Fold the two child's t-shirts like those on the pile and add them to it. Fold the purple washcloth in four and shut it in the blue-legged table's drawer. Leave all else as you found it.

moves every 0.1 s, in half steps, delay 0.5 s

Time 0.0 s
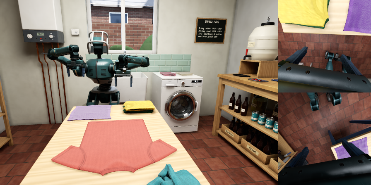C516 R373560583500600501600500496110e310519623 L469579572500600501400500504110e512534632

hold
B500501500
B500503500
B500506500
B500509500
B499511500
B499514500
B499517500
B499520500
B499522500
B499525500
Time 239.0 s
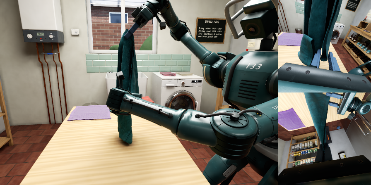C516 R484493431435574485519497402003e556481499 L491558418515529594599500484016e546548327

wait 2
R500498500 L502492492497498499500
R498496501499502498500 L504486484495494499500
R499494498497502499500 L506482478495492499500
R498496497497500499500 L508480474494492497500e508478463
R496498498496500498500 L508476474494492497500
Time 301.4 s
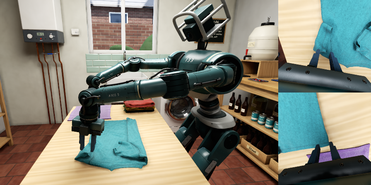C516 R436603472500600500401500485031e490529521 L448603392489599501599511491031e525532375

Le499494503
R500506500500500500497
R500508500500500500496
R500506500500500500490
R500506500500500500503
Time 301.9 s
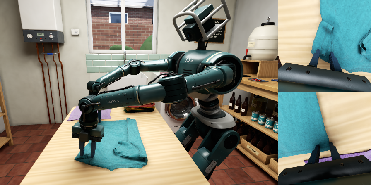C516 R436611472500600500401500485031e491534520 L448610392490599501599511491031e524536376

hold
hold
hold
R503506501500500500493 L502500499500500500493
R505506501500500500490 L504500500500500500490
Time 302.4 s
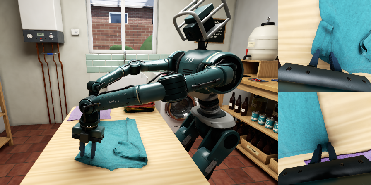C516 R436611472500600500401500485025e491534519 L448610392489599501599511491031e524535376

R508506502 L504500500
R505506501501500502492 L504502500500500500492
R505506501 L504502500
R504506502500500500497 L506502499500500500496
R505506501
R505506501500500500497 L504500500499500498497
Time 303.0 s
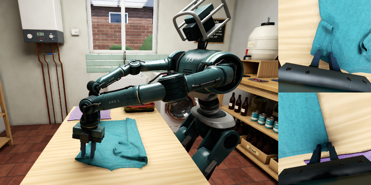C516 R437611472500600500401500485020e490533521 L449610392489599501599511491021e525535376

R508506502 L504500500
R506506503 L506502499500500500495
R506506503 L506502499
R505506501 L504502500
R505506501
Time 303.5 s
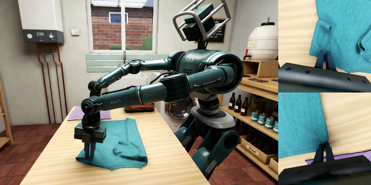C516 R438611473500600500401500485006e490532522 L450610391489599501599511491005e526534374

hold
hold
hold
R503504501500500500500 L500492500
R503500501500500504500 L501482502499498503500
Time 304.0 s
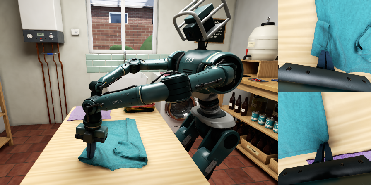C516 R439611473499600500401499485005e490532524 L451610391489599501599511491003e527534373

R503496501500500507500 L501474502498496504500
R504492502498500508500 L501468502499494505500
R503488501497500511500 L504466502499494505500
R507486500498500513500 L505464504499494505500
R509484499498500513500e501466518 L505462504499494505500
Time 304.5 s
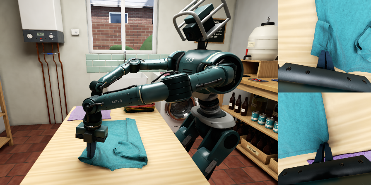C516 R439611473498600500401498485005e490531524 L451609391489599501599511491003e527533372

R510484501498500513500e504462519 L507460505498494508500
R513482502499500514500 L516458504500494512500
R515482503497500515500 L525454507500494516500e537466467
R520486502497500515500 L536454509498494517500e545470462
R521488504497500515500e504476523 L544458512498494517500e550476462
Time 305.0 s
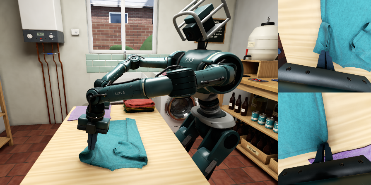C516 R441608473489599498402489485005e489526529 L452601392485599498599515496003e529529370

R524488502497500515500e503488529 L548468511501494518500
R524490502496500516500e503494533 L550480510501494518500
R524492502497500518500e502494524 L553494511499496519500
R524496502498500517500e503494517 L555508512499496519500
R523500503498500517500e502498511 L555518512501494518500
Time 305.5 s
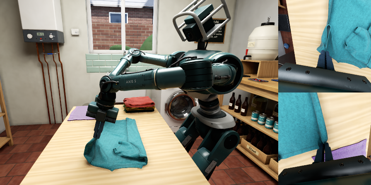C516 R445603474473596496405473485005e490515535 L460588394470595495595530501002e540521360

R521502504497500515500e501504513 L555524512501494518500
R520506502497500515500e499512514 L550524510501496518500
R517508502497500515500e498516508 L544526509500496516500
R514510501497500515500 L539528507501496513500
R513510502499500514500 L535528508501496513500
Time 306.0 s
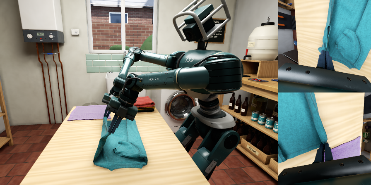C516 R451602475458591494410458486005e491514541 L474587397454588493588546506002e553522352

R510510501498500513500 L529530506500498512500
R507510500497500511500 L524530505500498512500
R504510500499500510500 L518530503501498509500
R503510501499500510500 L516528504501498509500
R503510501498500508500 L513526502500498507500
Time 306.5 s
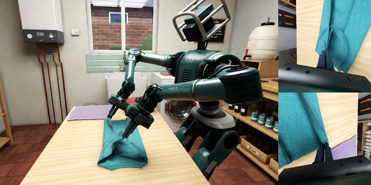C516 R455603475446584492417446488005e491516543 L485593400443581491581558509002e561527348

R501508502500500507500 L510522501499498505500
L505512501499500503500
hold
L500500500
hold
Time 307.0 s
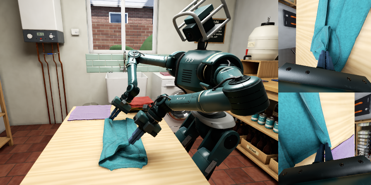C516 R457606476438578490423437489005e490520543 L491601401435575490574566511002e564533347

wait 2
R509500499499500503500 L512504497502500496500
R516500500 L523506496502500492500
R522502501499500503500 L529508495501500490500
R518502503499500505504 L528508496502500487510
R513500502500500500500 L519504496501500490507
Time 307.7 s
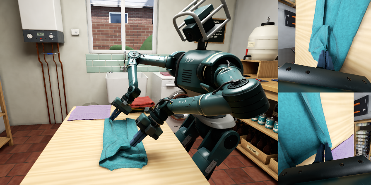C516 R457607476436577491424436489005e490521542 L491603401434574490574567511002e564534347

R507496500501500495509 L507498500500500493508
R504496500500500493500 L503496501500500493500
R507498500500500493506 L502496499500500493508
R510496501502500492500e502484499 L502496499500500493500
R513496502502500492500 L504496500500500493500
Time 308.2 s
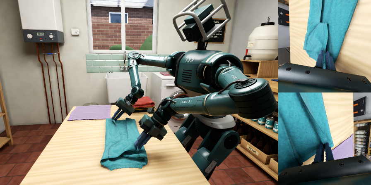C516 R461607476434575490426433489008e490522542 L497604400440580491579560512012e568534346

R517498502500500493500 L505498501502500492500
R521500504500500493500 L506500503502500492500
R521500504502500492500 L507500500500500493500
R523498503502500492503 L507500500500500493503
R523498503500500493500 L507500500501500495500
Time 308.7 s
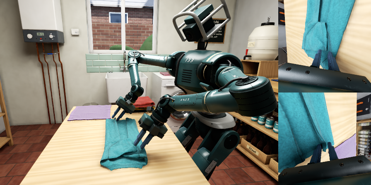C516 R463606476440580491421439488022e490519543 L498603400446584492583554512022e568532346

R520500502500500493500 L508500502501500495500
R513500502
hold
hold
hold
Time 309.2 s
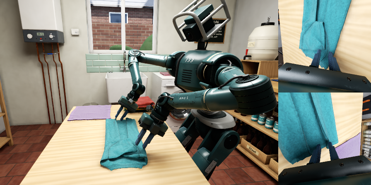C516 R469606477446584492417445487025e491518544 L500603400452587493586549513025e568531346

R501480502497510490500 L496478500501500490500
R505458504495518480500 L491454501502500480500
R506448503492520474500 L489442502502500476500e477462509
R508452502493520476500e511470519 L492446502503500477500e477462509
R504470502496512486500e507476512 L494466501502500487500
hold
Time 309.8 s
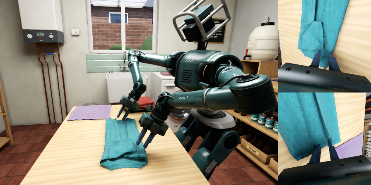C516 R471605478448585492416448488025e491517545 L501603400454589493588546513025e567530346

R500502500
R500502500500500500500 L500500500
L498500501
R503500501497504499500 L491498505501504497500
R507498500497510499500 L480498509501510497500
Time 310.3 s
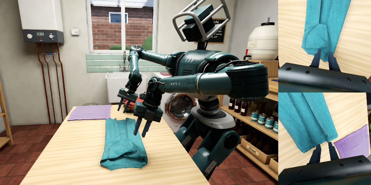C516 R473594478463593494407463503025e493510549 L499591401469595495594531514025e564523348

R510498501495512499500 L472498512501512497500
R512498500493512500500 L469500514500514496500
R512498500492516498500 L463498517500518496500
R512498500492518498503 L460498519501520495500
R513498502492518498500 L459498521501520495500
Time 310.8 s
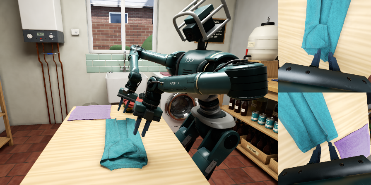C516 R473595478463593494407463506025e493511549 L497591402470595496595530512025e562523348

R515498503492520498500 L456498523501522495503
R515500503492522498500 L453498527500524493500
R514500501490522499500 L454498529500524493500
R516498500489524497500 L454498531500526493500
R517498502489524497500 L452498532500528493500
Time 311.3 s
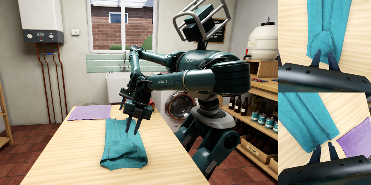C516 R476594479463593493408465520027e493511551 L489591405474596501596526499025e554522352

R515500503489526497500 L454498536502528492500
R514500501487526498503e500502504 L458500538502528492500e452500544
R516498500486528496500 L460498542502530492503
R514498501486528496500 L462498543500532493500
R512500500487528498500 L469500546500532493500
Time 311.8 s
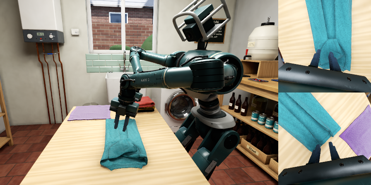C516 R480594479464593492415470543028e493513553 L476590413482598507595519475028e539522361

R509502499487528498500 L475500549499532491500
R511500498489528497500 L482500549500530493500
R509500499489526497500 L487502554500530493500
R508502498491524496500 L490504554498530497503e470504552
R506504499494522497503 L492506553497530499500e473500550
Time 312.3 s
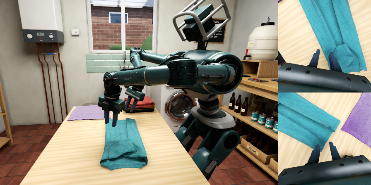C516 R484593479464593490428479566031e493515554 L465590424493599513586512450031e526523374

R506506499496522498500 L493510555496530500500e474502554
R505508497496520498500 L493514555496530500500
R505512497494520497500e497506495 L493516555497528499500
R503512498494520497500 L493516555497528499500
R503512498496518498500 L494518554496526500500
